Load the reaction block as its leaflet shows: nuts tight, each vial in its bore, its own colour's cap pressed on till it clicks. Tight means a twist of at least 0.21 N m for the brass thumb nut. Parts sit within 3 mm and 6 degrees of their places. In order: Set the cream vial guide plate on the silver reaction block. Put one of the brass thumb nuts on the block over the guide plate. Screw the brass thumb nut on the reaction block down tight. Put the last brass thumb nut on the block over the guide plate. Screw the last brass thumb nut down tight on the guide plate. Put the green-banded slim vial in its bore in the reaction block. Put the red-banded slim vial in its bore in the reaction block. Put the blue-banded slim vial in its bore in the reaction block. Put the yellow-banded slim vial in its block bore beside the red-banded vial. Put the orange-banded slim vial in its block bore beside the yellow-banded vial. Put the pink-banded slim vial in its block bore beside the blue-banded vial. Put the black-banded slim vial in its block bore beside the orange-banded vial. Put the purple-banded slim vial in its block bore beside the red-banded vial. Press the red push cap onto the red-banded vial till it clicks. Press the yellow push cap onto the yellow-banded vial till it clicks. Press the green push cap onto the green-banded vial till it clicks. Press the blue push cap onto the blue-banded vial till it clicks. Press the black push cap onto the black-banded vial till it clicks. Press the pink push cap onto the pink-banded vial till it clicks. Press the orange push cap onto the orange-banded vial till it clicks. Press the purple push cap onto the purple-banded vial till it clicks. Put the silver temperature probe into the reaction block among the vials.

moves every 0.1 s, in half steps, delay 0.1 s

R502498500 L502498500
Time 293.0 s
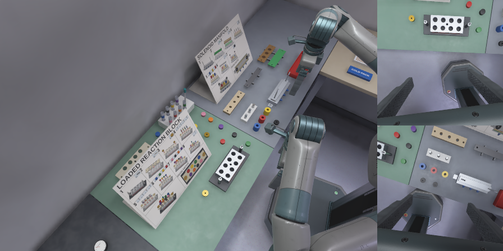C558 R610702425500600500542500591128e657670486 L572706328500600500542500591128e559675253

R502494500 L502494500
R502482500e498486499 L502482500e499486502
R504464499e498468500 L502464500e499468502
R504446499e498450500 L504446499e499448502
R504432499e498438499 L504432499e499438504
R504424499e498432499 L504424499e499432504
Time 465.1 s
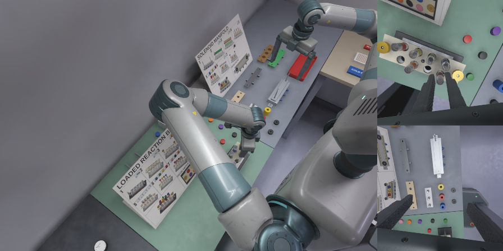C558 R600696438500600500565500424128e682649436 L553746366501600500512500599025e483631348

L462394542500504503500e481426462
L440424573500506506500
L422456597500508506500
L410478610502510507505
L406490615502510507500
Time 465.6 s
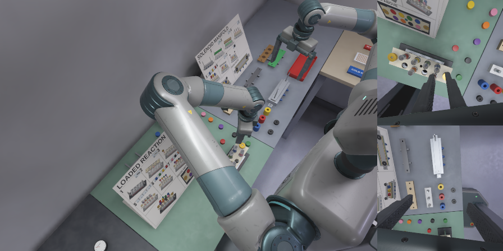C558 R600696438500600500565500424128e682649436 L544730378499600500515500599025e478623342

L401496613503510508500e487522499
L397498609503510508497e490524502
L391498606503510508500e492526503
L384498599503510508500e490530502
L376498594504510510500e489530500
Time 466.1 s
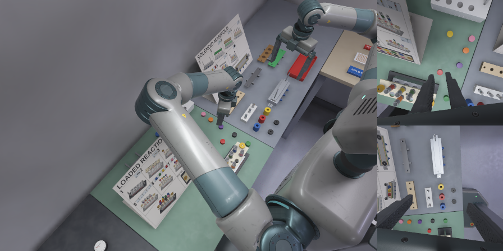C558 R600696438500600500565500424128e682649436 L524729400494600500521501598027e475627342

L370500585504510510500e487532499
L367498577506510508500e484530496
L361498569506510508500
L359498561506510508503
L357498556504508510500
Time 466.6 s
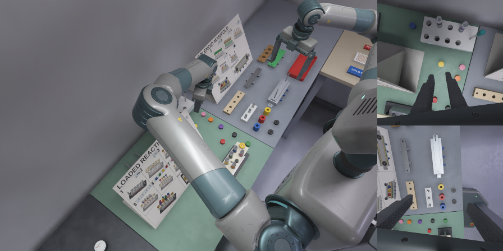C558 R600696438500600500565500424128e682649436 L499729416490599503528500596027e472633341

L355502552503508508500
L359516550503508508500
L371534544503508508500
L404556533
L441566518503504506500
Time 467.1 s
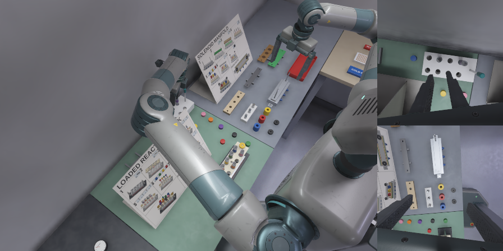C558 R600696438500600500565500424128e682649435 L472732426486599505533500594030e471643342

L473554507
L490532502
hold
L500504497
hold
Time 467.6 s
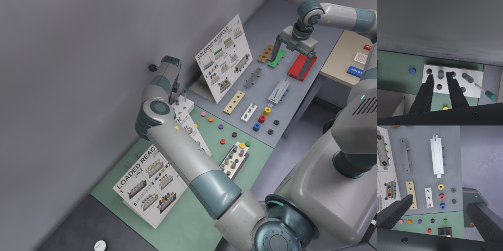C558 R600696438500600500565500424128e682649435 L467740428484599506534500594030e471648343

hold
L500516497
L500534497
L500550497
L500554497
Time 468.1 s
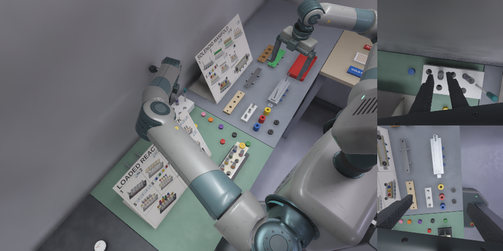C558 R600696438500600500565500424128e682649435 L467744428484599506534500594030e472651343

L500554497
L501548496
L500532497
L501518496
hold
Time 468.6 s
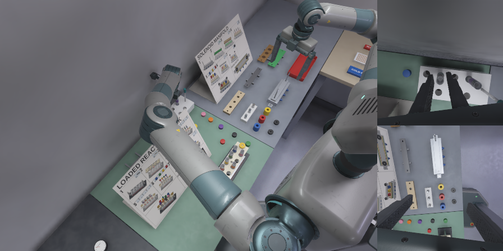C558 R600696438500600500565500424128e682649435 L467753429484599506534500594030e473657344

L501500496500502500470
hold
L500498497
hold
L500492497
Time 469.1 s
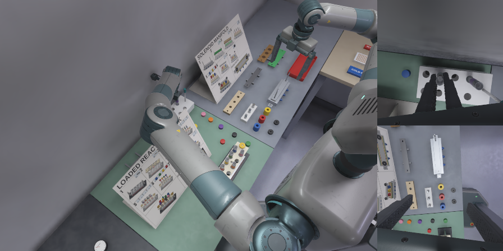C558 R600696438500600500565500424128e682649435 L467754429484599506535500594016e473657344

L500466497
L501434496e499454496
L503396494
L508372491
L528364483500502500500
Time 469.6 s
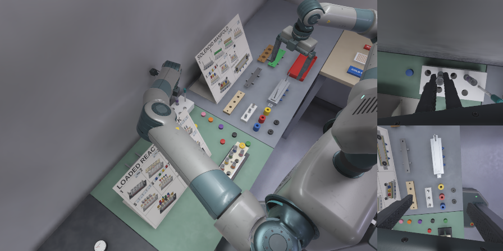C558 R600696438500600500565500424128e682649435 L467741428484598506535500594016e471648343

L553372471500504500500
L583400455500506500500
L608432443499508499500
L625464434499510499500
L633482432499510499500e511452494
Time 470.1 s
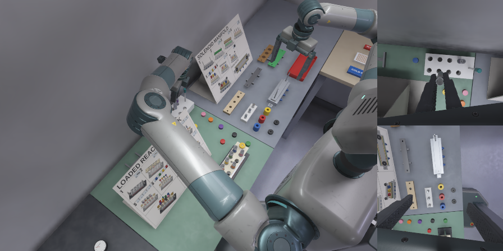C558 R600696438500600500565500424128e682649435 L483723421484598508539499592016e469631338

L636494426499510499500e516456498
L636498420499512499500
L632500413499512499500
L626500408499512499500
L620500399499512499500
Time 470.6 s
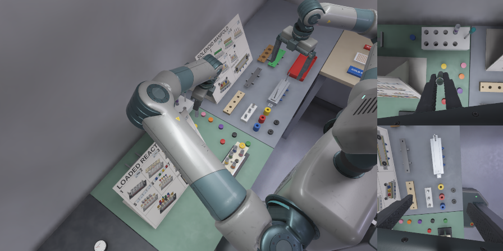C558 R600696438500600500565500424128e682649435 L508722407484598509546500589016e472622337

L614500394499512499500e521468504
L607500387499512499500e524466504
L600500380499512499500e524468504
L594500374499510499500e526468505
L589500371499510499500
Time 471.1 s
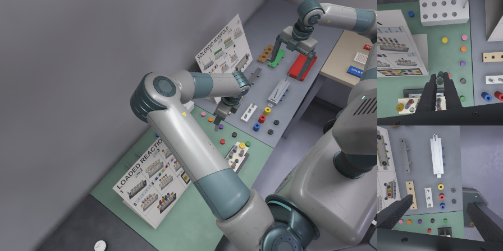C558 R600696438500600500565500424128e682649436 L529722386485598510553499585016e477615338

L586500369499510499500
L582502370499512499500
L572504383499510499500
L559504402499508499500e537494522
L540504436
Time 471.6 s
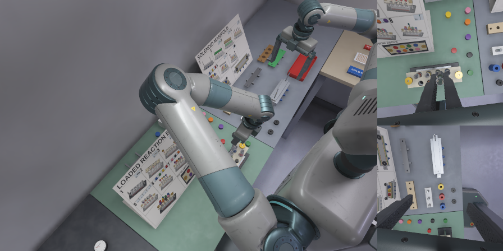C558 R600696438500600500565500424128e682649436 L544723363486598511558499581016e483611341

L522502463
hold
hold
hold
hold
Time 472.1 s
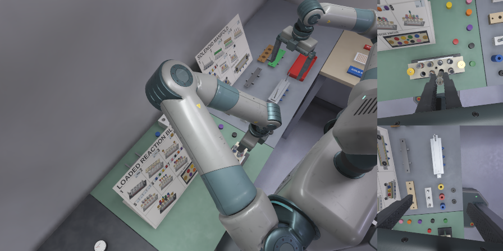C558 R600696438500600500565500424128e682649436 L547723359486598511559499581016e485611342

L501526496
L503554497499500499500
L501578499
L501586499
L500584497e510568532
L501578496
